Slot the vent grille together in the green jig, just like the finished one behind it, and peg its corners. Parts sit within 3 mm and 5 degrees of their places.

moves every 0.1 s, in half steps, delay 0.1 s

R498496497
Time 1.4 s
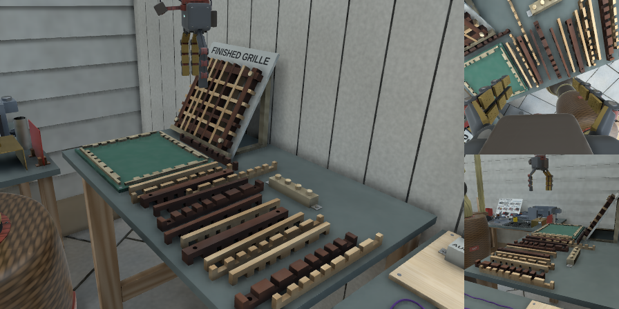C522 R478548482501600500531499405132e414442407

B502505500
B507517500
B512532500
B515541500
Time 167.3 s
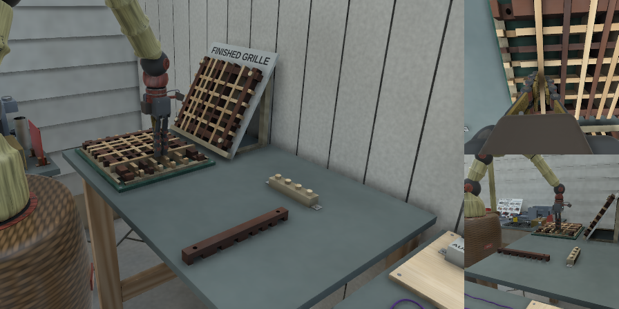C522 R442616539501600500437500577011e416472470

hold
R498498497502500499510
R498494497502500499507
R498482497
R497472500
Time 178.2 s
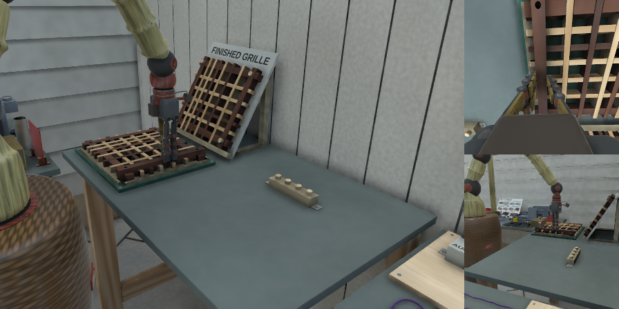C522 R451615528502600498437503577023e420468464

R498502497
R499502496
R499504496
R499502498
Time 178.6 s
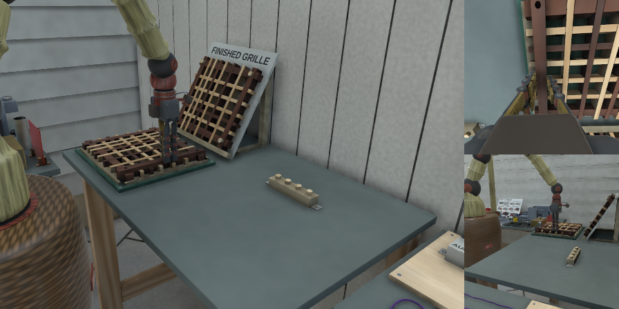C522 R451616528502600498437503577023e420469465

R499500498
R499500496
R499502496
R498504497
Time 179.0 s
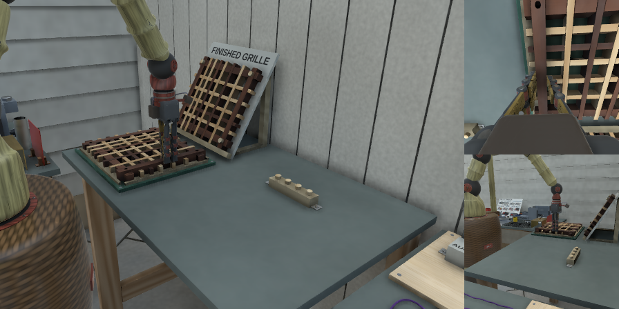C522 R451616528502600499437502577023e420469465

hold
hold
R499502496501500502510
R500498497502500503507
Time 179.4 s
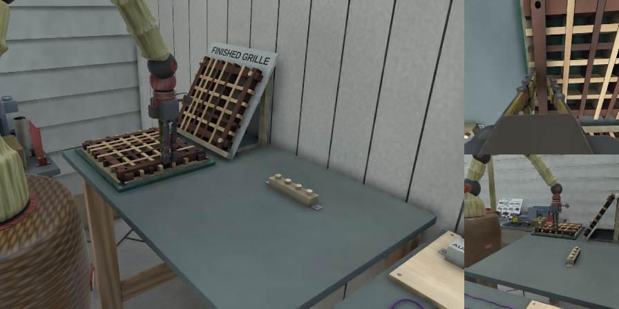C522 R451616528502600500437501577023e420469464

Re507498510
hold
R498498497500500500500
hold
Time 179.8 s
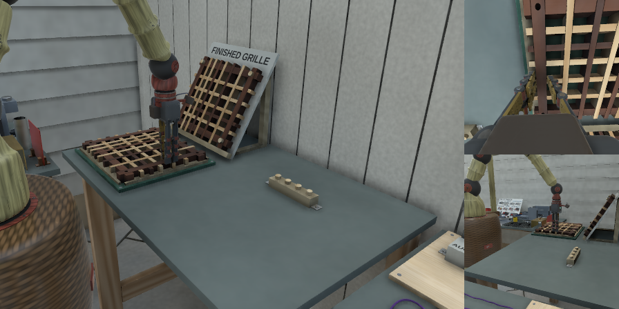C522 R451616528501600500437500577030e421468465

hold
hold
R498486494
R496476498
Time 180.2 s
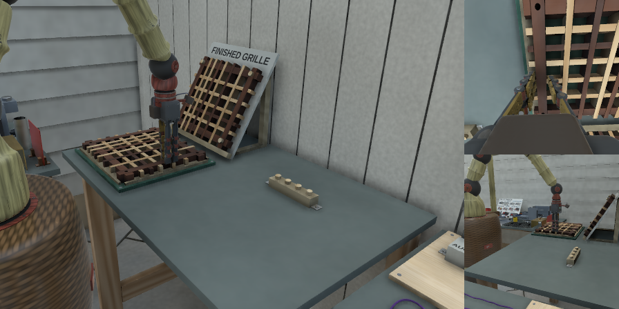C522 R451615528501600500437500577030e420468464

R486478515
R474492526
R481506521
R492514506
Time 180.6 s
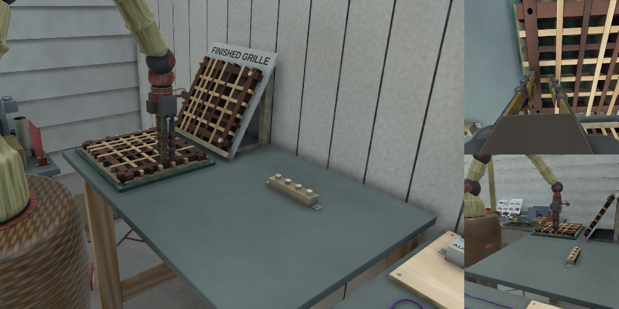C522 R447614532501600500437501577030e418468466

R500510497
R499504496
R498502497
R498504497
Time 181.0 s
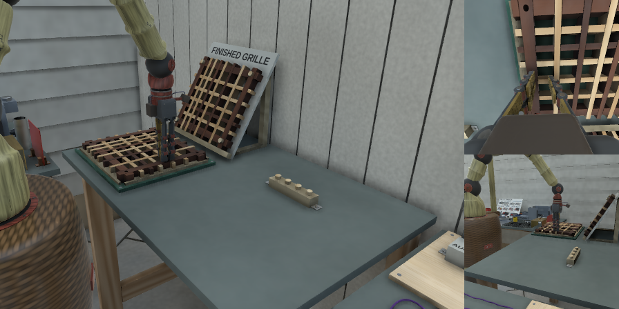C522 R447616532501600500437500577030e419469467

hold
hold
R502486496500502500496
R511470492501506502500
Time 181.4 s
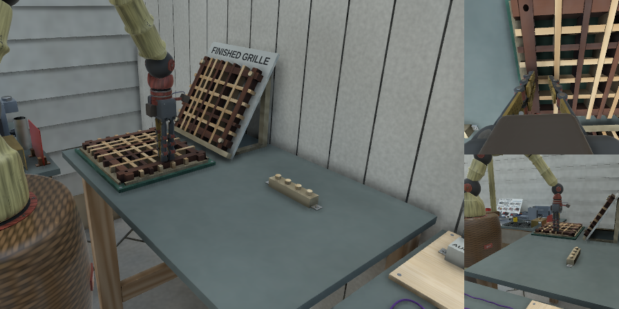C522 R448614532501600500437501578030e419469466

R544458486503522500500
R576458472502538499500
R597468467500548500500
R604482467500554500500
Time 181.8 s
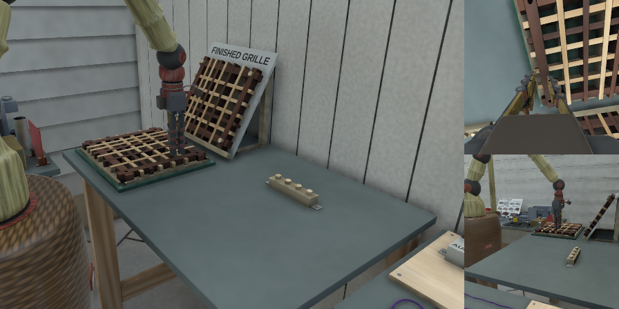C522 R462608527501600501458499591026e425466461

R607494467500558500500
R605496468499558498500
R604496467499558498500
R606494466499556498500
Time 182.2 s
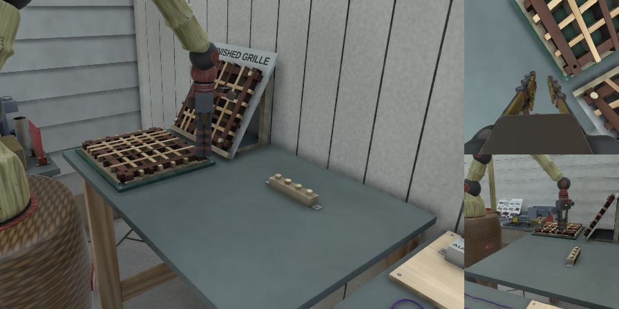C522 R485607521500600500500500600026e436469458

R606496466499556498500
R606496466500558497500
R606496466500558497500
R604496467499556498500
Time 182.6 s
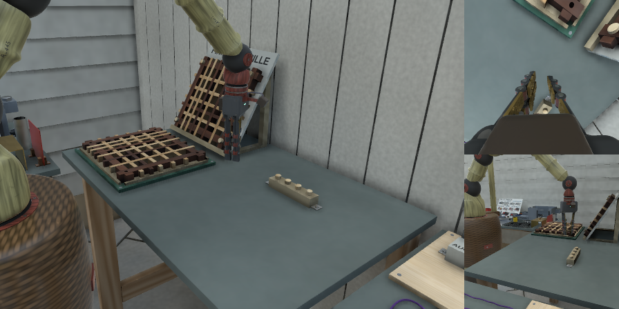C522 R509607514501600500542499591026e448474455

R601500466499556498500
R600504468500554497500
R585510471502542499500
R565514478502528499500
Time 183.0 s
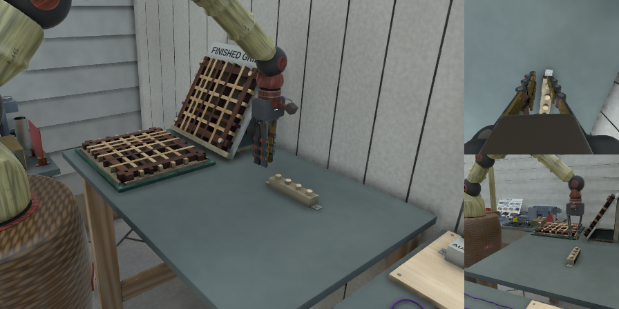C522 R530609508500600500573500568026e460483453

R538518488500514497500
R515518494
R500508497499500498500
R498500497
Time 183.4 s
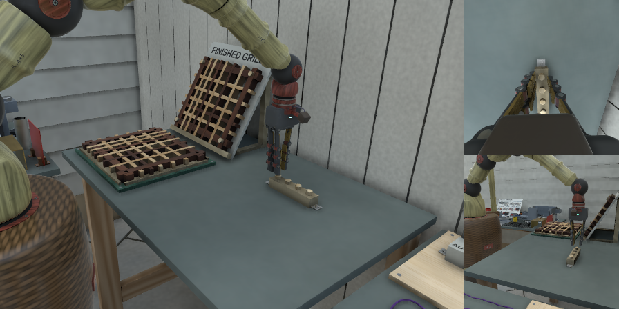C522 R536613506501600500577500564026e463487453

R499496498
hold
R499498498
R499512498
R499524498
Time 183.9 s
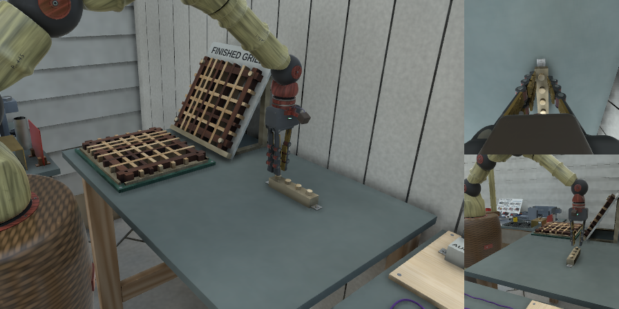C522 R536613506501600499577500564026e464488453

R498524497
R499512498
hold
hold
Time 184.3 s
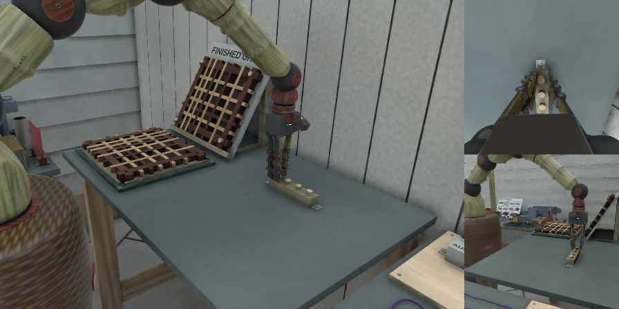C522 R536618506501600499577500564026e465490454

R498496497502500499474
hold
hold
hold
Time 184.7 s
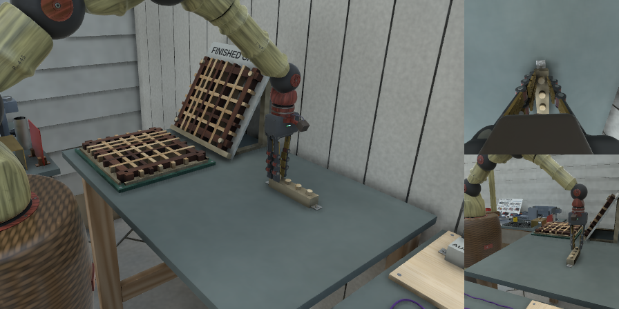C522 R536618506501600500577499564026e465490454

hold
hold
hold
hold
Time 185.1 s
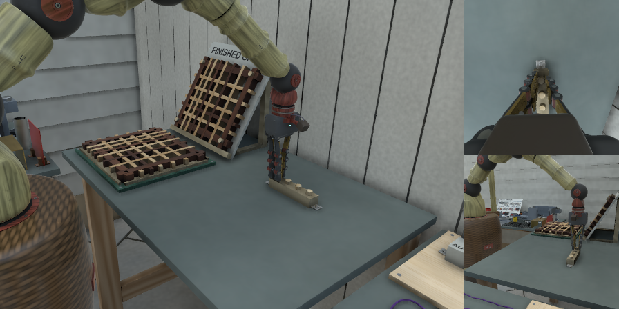C522 R536618506501600500577499564016e465490454

hold
hold
hold
hold
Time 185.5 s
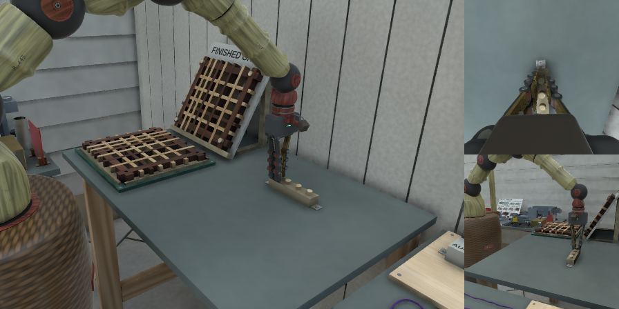C522 R536618506501600500577499564015e465490454

R498482497
R498466497
R499446498
R494438499
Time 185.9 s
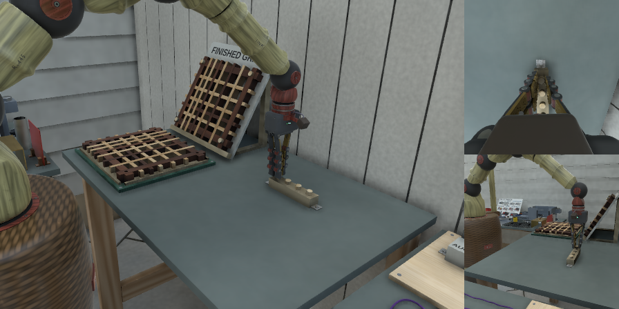C522 R536614506502600500577499564015e463486452

R475436506
R449442515
R420458526498500501500
R402474531
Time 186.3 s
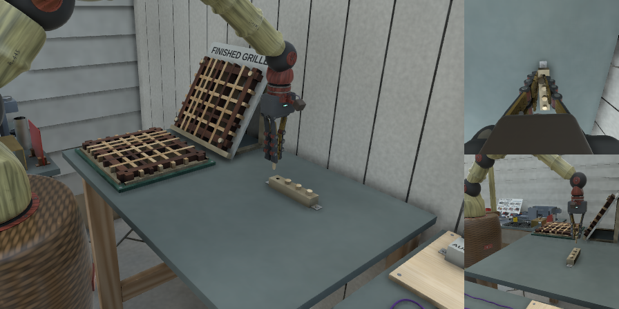C522 R528602509502600500577498564015e455477452

R396488533
R399492534
R399496534
R396498533
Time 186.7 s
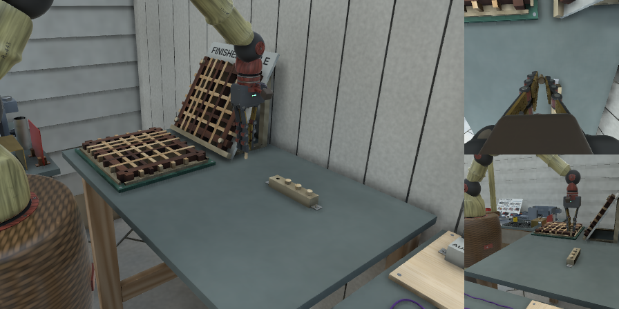C522 R506600517502600499577499564015e443470455

R396496533
R396496533
R397496535
R397496535
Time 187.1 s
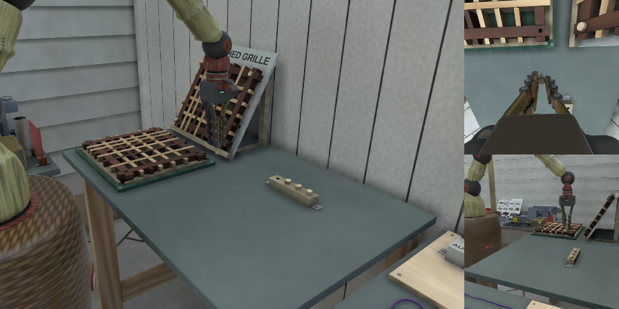C522 R484600525502600500577499564015e432466458

R397496535
R396496533
R396496533
R397496535
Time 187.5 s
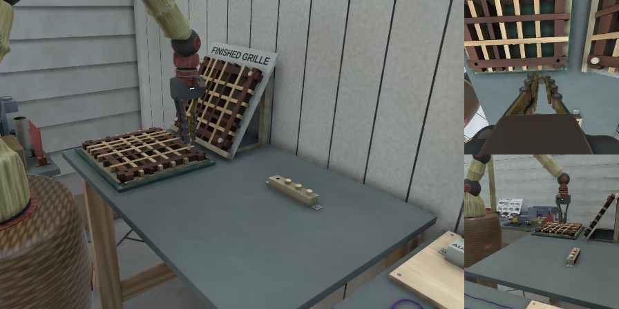C522 R462600533502600500577499564015e421464461

R399498534
R399496534
R397496535
R397496535
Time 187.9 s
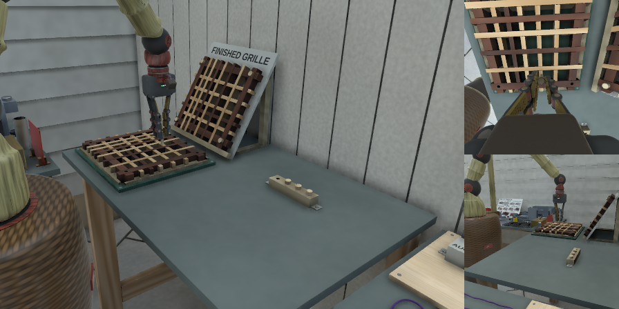C522 R440600540502600500577499564015e411464465

R396496533
R396496533
R397496535
R397496535
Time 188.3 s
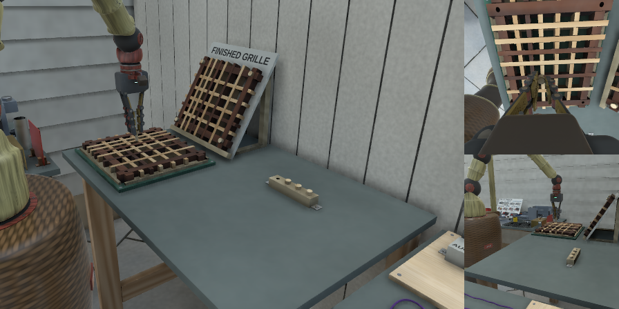C522 R417600548502600500577499564015e400465469

R397498535
R397500535
R399504534
R403508530
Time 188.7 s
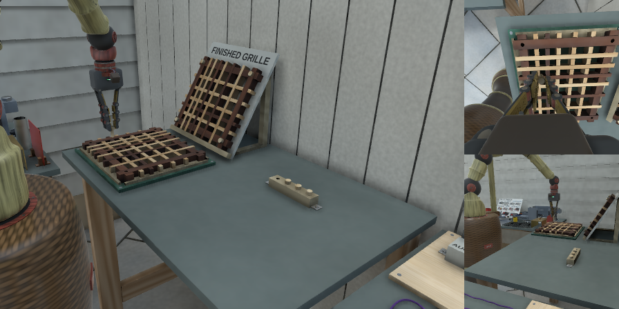C522 R395601557502600500577499564015e390468473

R420514526
R438520520
R463524510
R485522503
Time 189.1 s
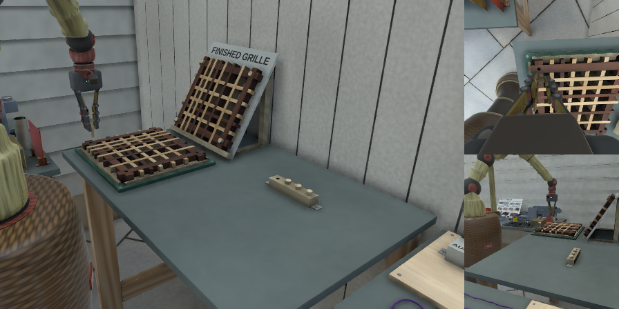C522 R379605562502600500577499564015e383473478

R498512497
hold
hold
hold
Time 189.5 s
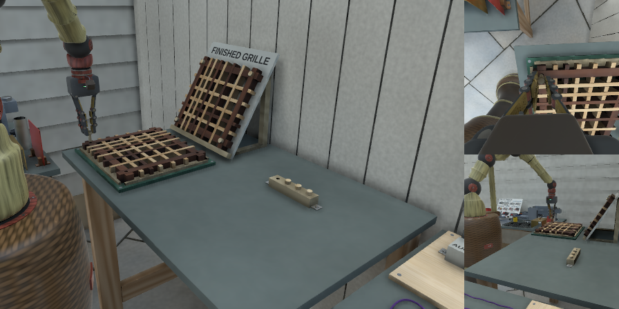C522 R378608562501600500577499564015e383474479

R499500498
R500502500
R500504500
R500506497
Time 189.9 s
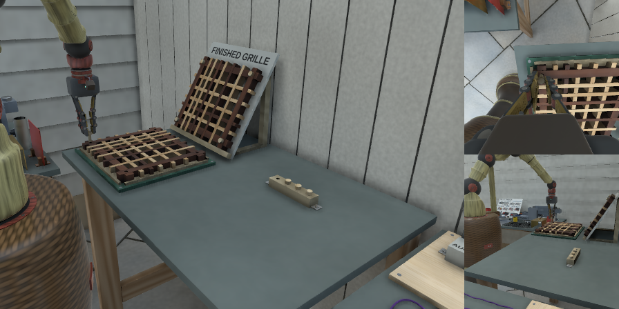C522 R378608563501600500577499564015e383475479

R499510496
R498512497
R498514497
R498514497
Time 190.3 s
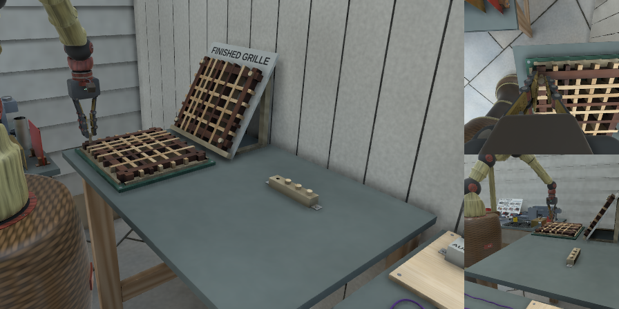C522 R378610563501600500577499564015e383476480

R500512497
hold
hold
hold
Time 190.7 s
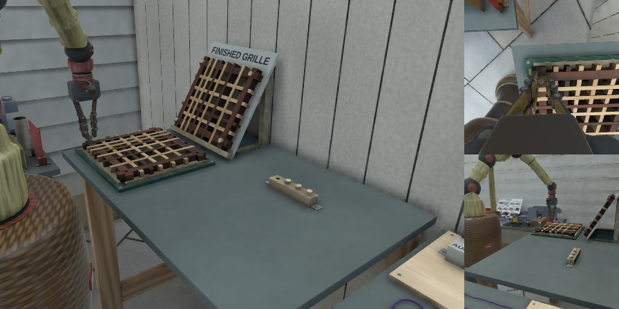C522 R378612563501600500577499564015e383477481

R499496498
hold
hold
hold
R499496496500500500511
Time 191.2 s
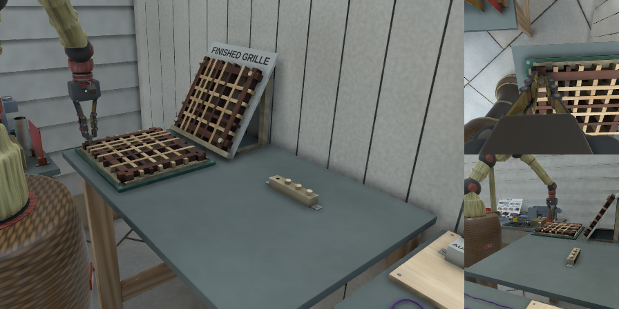C522 R378612563501600500577499564015e383477481

hold
hold
hold
hold
hold
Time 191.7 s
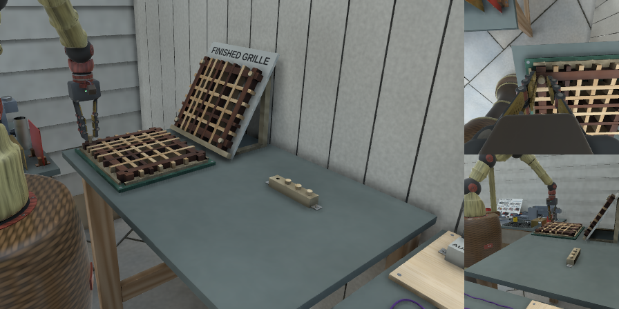C522 R378612563501600500577499564026e383477480

hold
R498488497
R498478497502500499474
R498480497
R496490495
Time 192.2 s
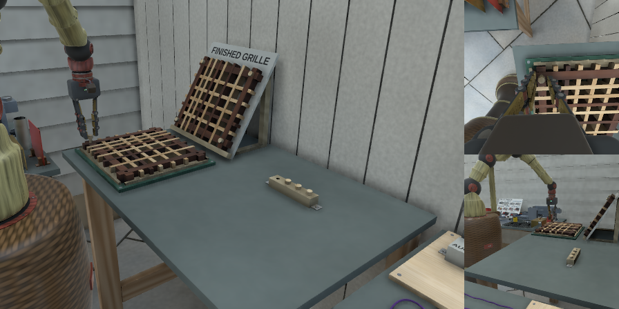C522 R378609563501600501577499564026e383475479

hold
hold
hold
hold
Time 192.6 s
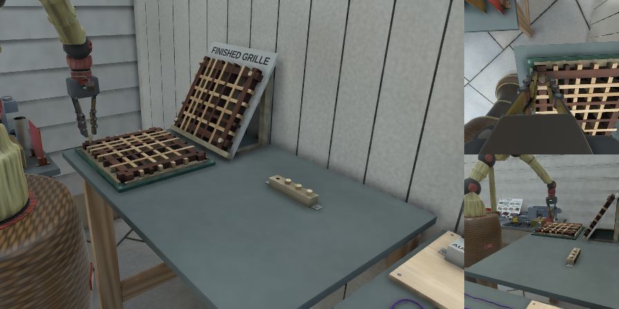C522 R378609563501600500577499564008e383475479

hold
hold
R500504497
R499512498
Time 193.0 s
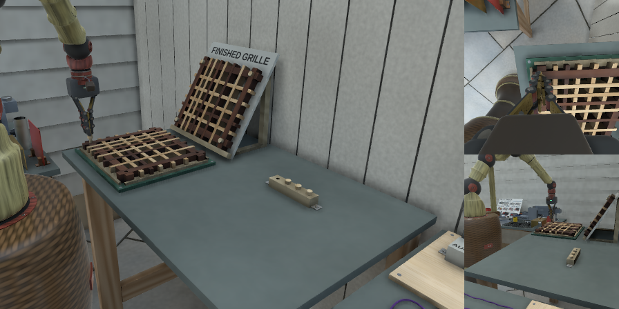C522 R378609563501600501577499564000e383475479

R499518498
R498518497
R499524496
R498524497
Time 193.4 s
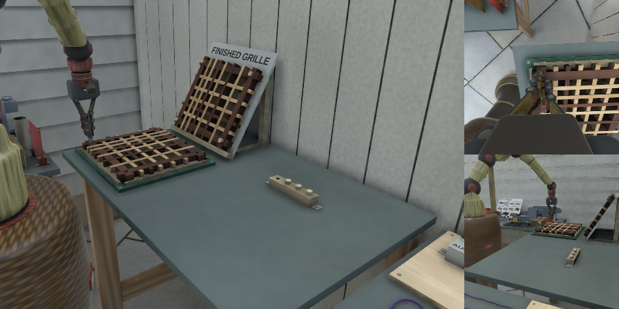C522 R378612563501600501577498564000e383477481

R499520496
R499516496
R499514496
R499516496
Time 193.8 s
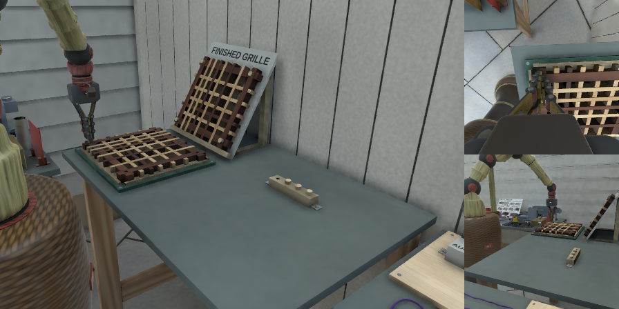C522 R378614563501600501577498564000e383478482

hold
hold
R499498496500500500520
R506480491
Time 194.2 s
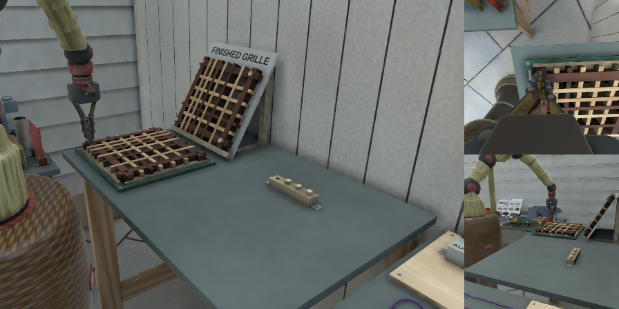C522 R378614563501600500577499564000e383478482

R538466480
R571458466
R596470455
R603484455
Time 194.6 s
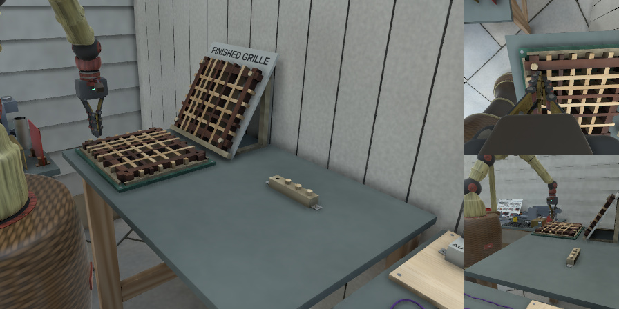C522 R392608557501600501577499564005e390471476

R603494458
R600496460
R600498458
R602496456
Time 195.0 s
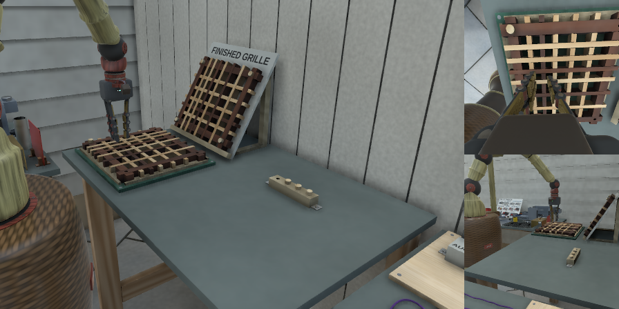C522 R414607549501600501577499564026e401468471

R603496455
R603494458
R602496456
R602498456
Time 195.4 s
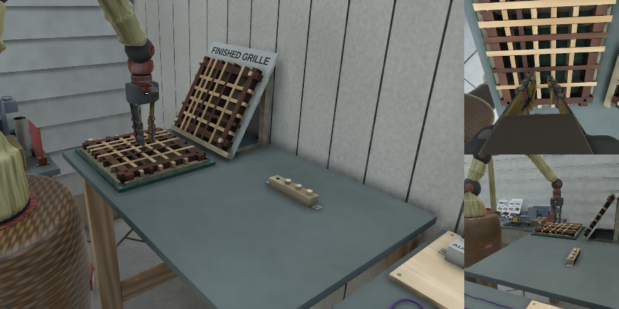C522 R437607540501600501577499564026e412466466

R603498458
R603496458
R603496458
R602496456
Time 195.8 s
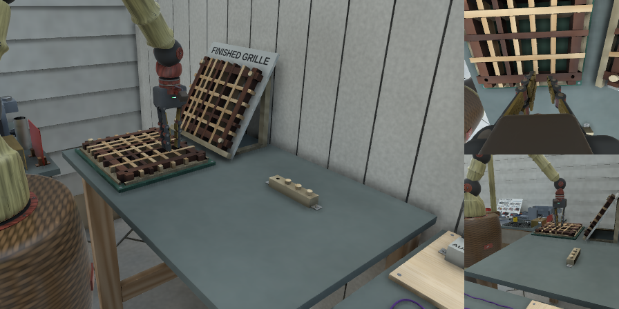C522 R459607531501600501577499564026e423467462

R602496456
R600496458
R601496459
R603496458
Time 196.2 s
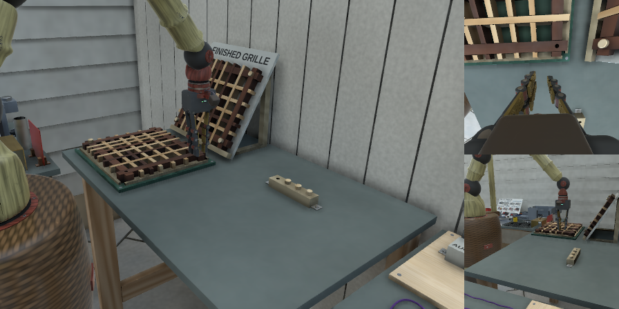C522 R481607522501600500577499564026e434469458

R602496456
R602496456
R603496458
R603496458
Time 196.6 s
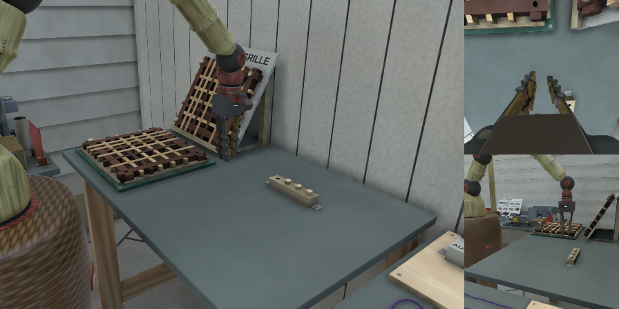C522 R504607513501600500577499564026e446473454

R602496456
R600498458
R601500459
R596504458
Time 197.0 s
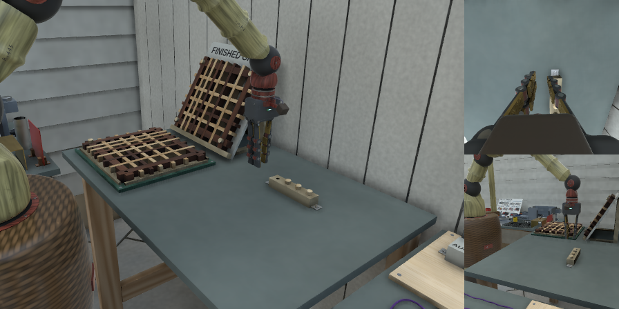C522 R527608505501600500577500564026e457479450

R582510463
R565514473
R537518483
R516516491
